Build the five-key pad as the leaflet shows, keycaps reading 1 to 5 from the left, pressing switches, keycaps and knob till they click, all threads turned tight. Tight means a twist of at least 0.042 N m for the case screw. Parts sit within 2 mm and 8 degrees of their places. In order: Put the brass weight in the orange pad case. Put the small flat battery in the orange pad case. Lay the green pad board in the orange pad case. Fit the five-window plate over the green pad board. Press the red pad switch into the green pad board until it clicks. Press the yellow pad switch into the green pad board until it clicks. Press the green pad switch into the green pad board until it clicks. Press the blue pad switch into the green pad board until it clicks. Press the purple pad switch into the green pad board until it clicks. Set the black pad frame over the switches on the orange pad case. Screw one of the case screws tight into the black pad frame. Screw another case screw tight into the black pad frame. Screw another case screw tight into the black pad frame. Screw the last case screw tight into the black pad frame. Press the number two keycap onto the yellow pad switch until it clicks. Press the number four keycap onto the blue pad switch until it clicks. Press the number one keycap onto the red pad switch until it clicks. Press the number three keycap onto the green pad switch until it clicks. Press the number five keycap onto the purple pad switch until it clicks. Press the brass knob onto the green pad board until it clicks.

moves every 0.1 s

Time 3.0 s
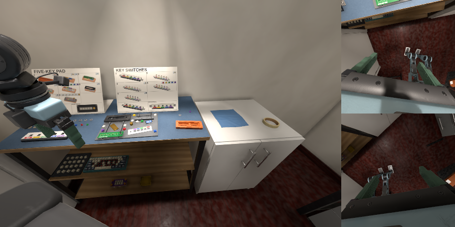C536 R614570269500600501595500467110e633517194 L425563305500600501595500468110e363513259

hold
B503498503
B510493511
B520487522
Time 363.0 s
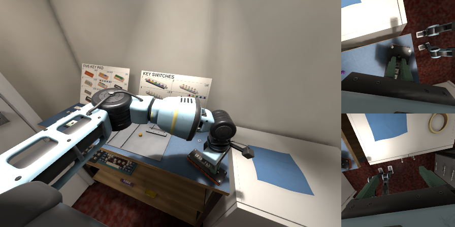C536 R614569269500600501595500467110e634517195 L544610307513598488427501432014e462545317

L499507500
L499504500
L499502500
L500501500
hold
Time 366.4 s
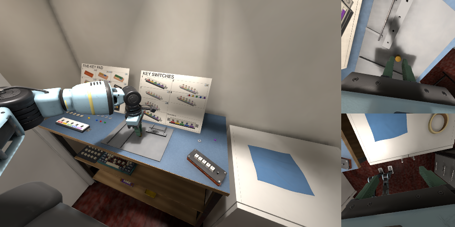C536 R614569269500600501595500467110e633517194 L460610356501600500494500400022e399541311

hold
hold
L500500501500500500503
L500502501
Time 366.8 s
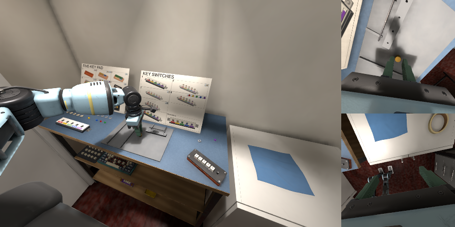C536 R614569269500600501595500467110e633517194 L460610356501600501494501400024e399541311

L500506500
L500509500
L500509500
L500507500
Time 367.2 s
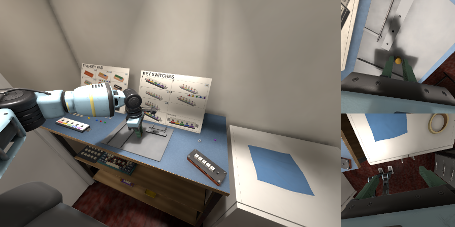C536 R614569269500600501595500467110e633517194 L460613356501600501494501400025e399543312

hold
hold
hold
L500500500500500500495
hold
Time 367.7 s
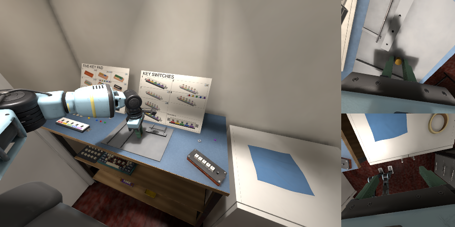C536 R614569269500600501595500467110e633517194 L460614357501600501494501400020e399543312

L500500500500500500495
hold
L500500500500500500495
hold
L500497500
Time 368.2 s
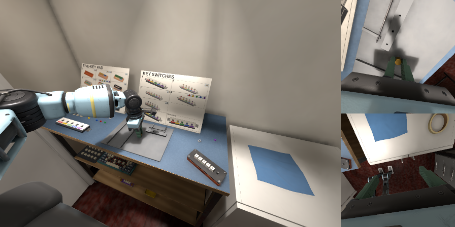C536 R614569269500600501595500467110e633517194 L460614356501600501494501400017e399543312

L500490500
L504483497500501500500
L512480492500504500500
L524482486500507500500e510488504
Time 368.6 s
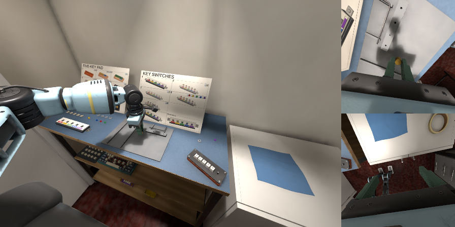C536 R614569269500600501595500467110e633517194 L464607354501600501490501401017e399541312

L536490479500509500500
L542497475500510501500
L544500474499510500500
L543500474499511499500e530496510
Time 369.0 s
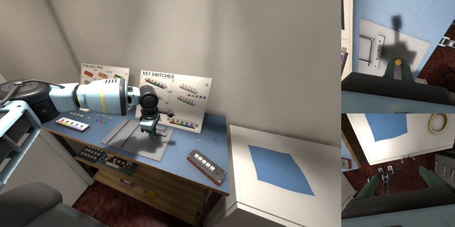C536 R614569269500600501595500467110e633517194 L482605343501600500475500403017e409538316

L543500473500512500500
L545499473500512500500
L545500473500512499500
L544500474500512499500
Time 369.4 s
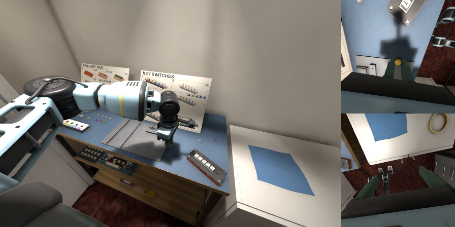C536 R614569269500600501595500467110e633516194 L502605331501600500457501410017e424538319

L544500474500512500500e542499504
L544500474500512500500e543496501
L544500473500512500500
L544500474500511499500
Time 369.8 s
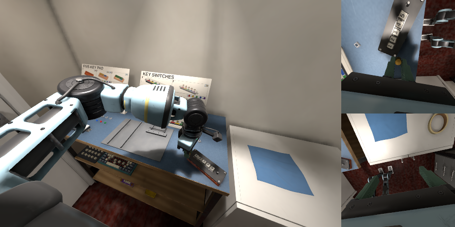C536 R614570269500600501595500467110e633517194 L521606319501600500441500419017e443538320

L543502474499511500500
L544499474500510500500e543502492
L543500474500509499500e544500489
L538502477500508499500
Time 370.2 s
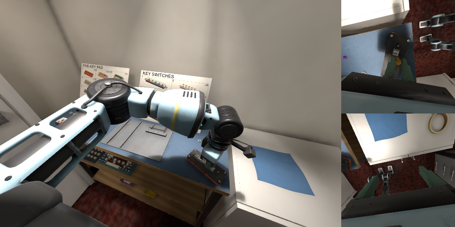C536 R614569269500600501595500467110e633517194 L541605307501600499430500429017e462539316

L527505484500506499500
L515506491
L506502497
hold
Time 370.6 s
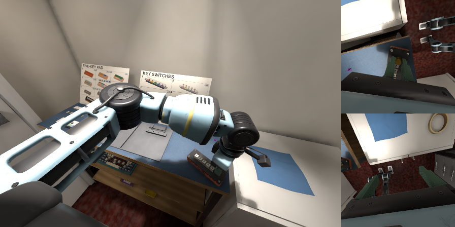C536 R614569269500600501595500467110e633517194 L546607304501600499427501431017e470541313

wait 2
L500501500
L500503500
L500505499
hold
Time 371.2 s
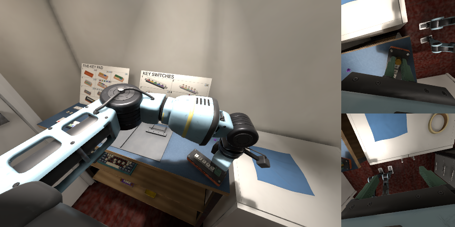C536 R614569269500600501595500467110e633517194 L546608304501600499427501431017e470541313

L500501500
hold
L500500500500500501500
hold
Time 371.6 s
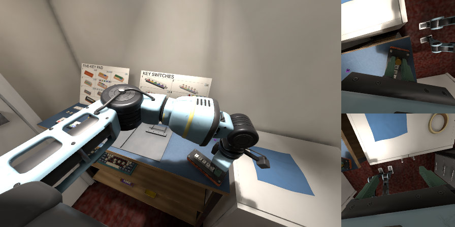C536 R614569269500600501595500467110e633517194 L546608304501600499427500431017e471541313

hold
hold
L500503500
L500506500
L500505500
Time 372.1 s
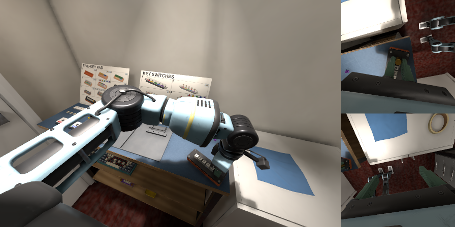C536 R614569269500600501595500467110e633517194 L546610304501600499427500431017e471542313

hold
hold
L500501500500500500510
L500501500500500500504
L500498500
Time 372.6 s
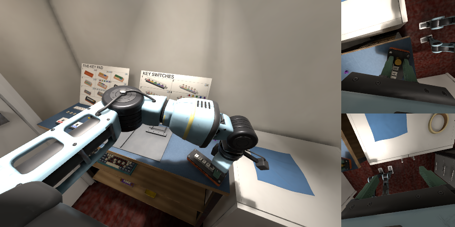C536 R614569269500600501595500467110e633517194 L546610304501600499427500431022e471542313

L500492500
L500490500
L500492500
L500496500
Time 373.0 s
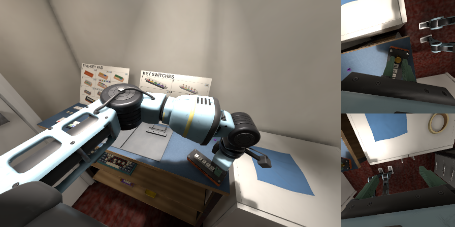C536 R614569269500600501595500467110e633517194 L546607304501600499427500431021e471541313

hold
hold
L500500500500500500479
hold
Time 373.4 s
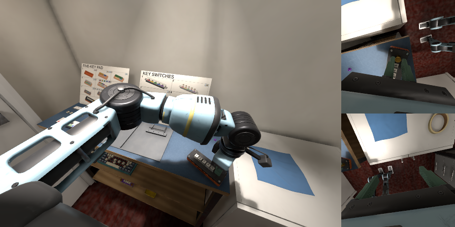C536 R614569269500600501595500467110e633517194 L546606304501600499427500431011e471541313

hold
hold
L500501500
L500503500
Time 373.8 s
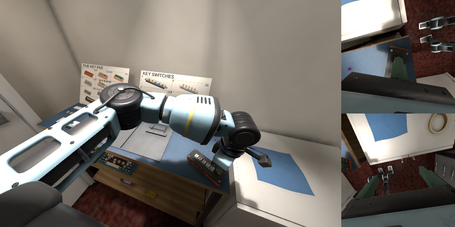C536 R614569269500600501595500467110e633517194 L546607304501600499427500431000e471541313

L500506500
L500507500
L500508500e500501500
L500511500500500500500
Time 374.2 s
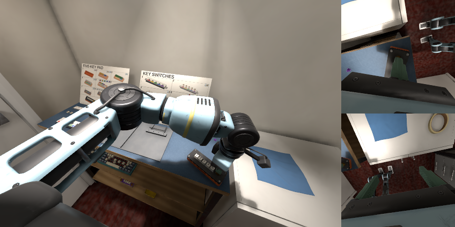C536 R614569269500600501595500467110e633517194 L547607304501600500427501431000e471541313

L500514500
L500517500
L500518500
hold
L500514500
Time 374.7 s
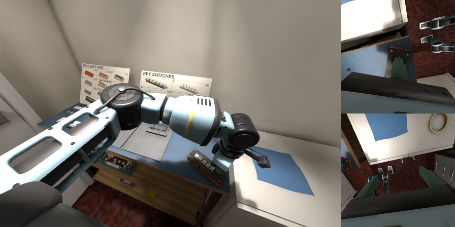C536 R614569269500600501595500467110e634517194 L547608304501600500427501431000e471541313

L500509500
L500505500
L500503500
L501501500
hold
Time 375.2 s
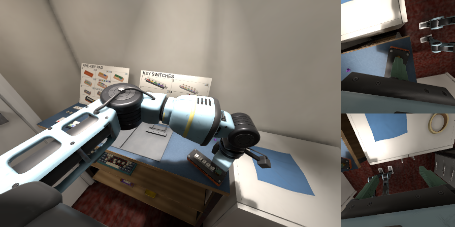C536 R614569269500600501595500467110e633517194 L546607304501600500427500431000e471541313

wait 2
L500499500
L499497501
L496496504
L491498509
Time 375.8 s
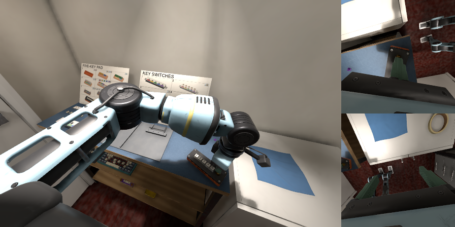C536 R614569269500600501595500467110e633517194 L546607304501600500427500431000e470540313

L482500520
L474501529e474496509
L470500532
L471500530
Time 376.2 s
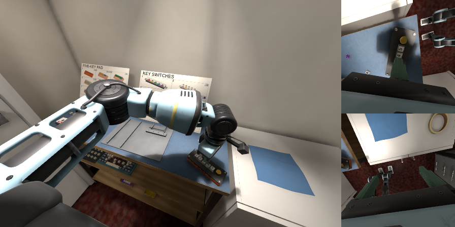C536 R614569269500600501595500467110e633517194 L536606316501600500427501431000e459539317

L478503522
L488505513
L495506506
L499505502
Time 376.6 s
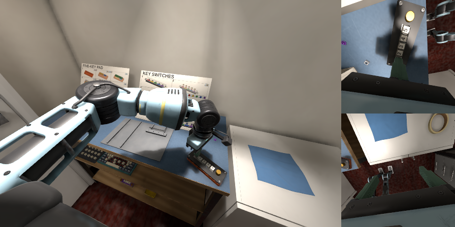C536 R614569269500600501595500467110e633517194 L529608323501600500427500431000e453541319

L500504500
L500503499
L500502499
hold
hold
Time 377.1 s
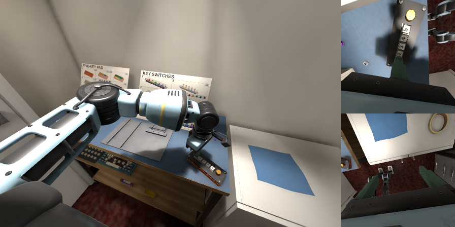C536 R614569269500600501595500467110e633517194 L529609323501600500427501431000e453542319

L500504500
L500507500
L500510500
L500513500
L500516500
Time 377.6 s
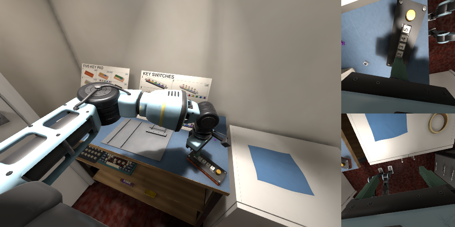C536 R614569269500600501595500467110e633517194 L529610323501600500427501431000e453542319

L500518500
hold
hold
L500513500
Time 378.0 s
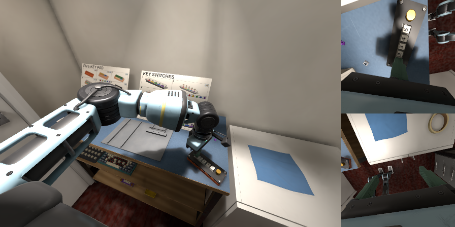C536 R614569269500600501595500467110e634517195 L529610323501600500427501431000e453542319

L500508500
L500504500
L500501500
hold
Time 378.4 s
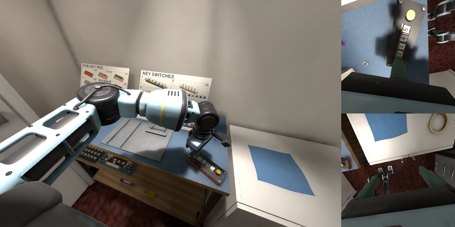C536 R614569269500600501595500467110e633517194 L529609322501600500427500431000e453542319

hold
L500495500500500500530e500492499
L500488500e501488499
L500476499e499486499
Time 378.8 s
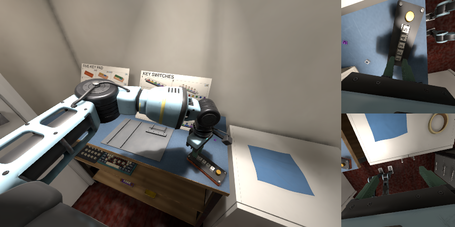C536 R614569269500600501595500467110e633516194 L529606322501600500427500431028e453539319

L498468495
L495463485
L491466474
L491473475
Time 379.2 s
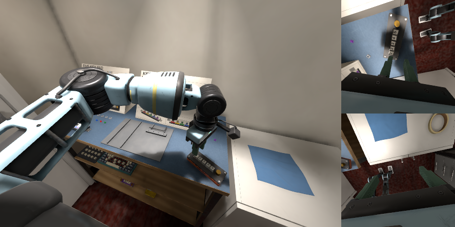C536 R614570269500600501595500467110e633517194 L526591315501600500427501431030e450532318

L493483481
L496492490500500500500
L499498497
hold
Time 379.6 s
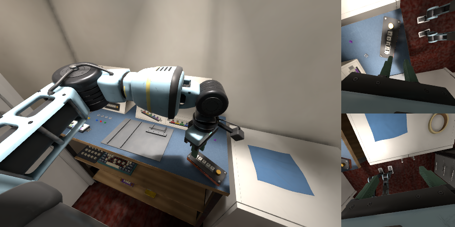C536 R614570269500600501595500467110e633517194 L525587311501600500427501431030e448529318

hold
hold
hold
hold
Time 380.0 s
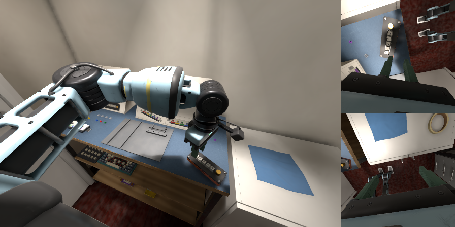C536 R614570269500600501595500467110e633517194 L525588311501600500427501431030e448529318

hold
hold
hold
hold
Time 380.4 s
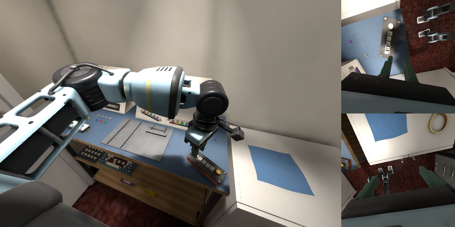C536 R614570269500600501595500467110e633517194 L525588311501600500427501431030e448529318

done
